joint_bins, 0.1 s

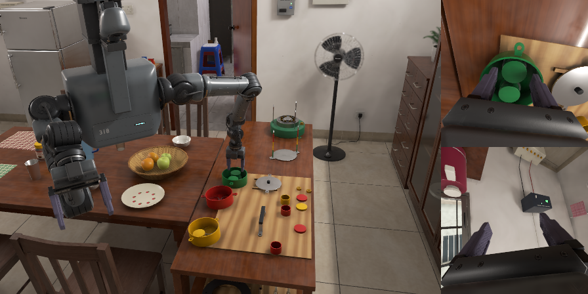R joints 49 -3 2 103 -16 -101 13, 674 -225 621, 78 0 -62, 0 100 0, 94. L joints -6 85 -121 87 37 -3 51, -155 601 77, 0 0 -100, 65 76 0, 64. Torso joints 562. Base. Camera 1439 -257 1144, -80 39 -46, 45 89 -3

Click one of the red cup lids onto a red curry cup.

128 128 128 128 128 128 128 255 133 136 132 136 119 129 121 185 128 128 128 128
